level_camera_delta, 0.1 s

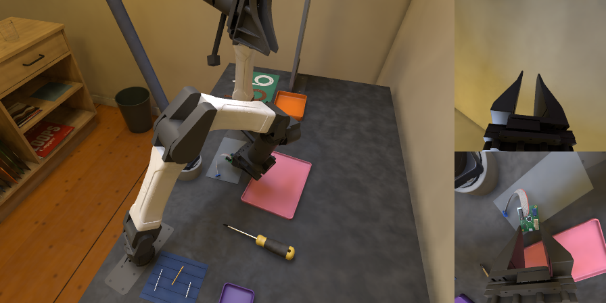R 34 642 604, -24 94 24, 66 -2 75, 34. L 85 252 544, 73 20 -65, 64 15 76, 27. Camera 705, 0 71 71, 100 0 0

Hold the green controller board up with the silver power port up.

R507477476504514501490 L500501499
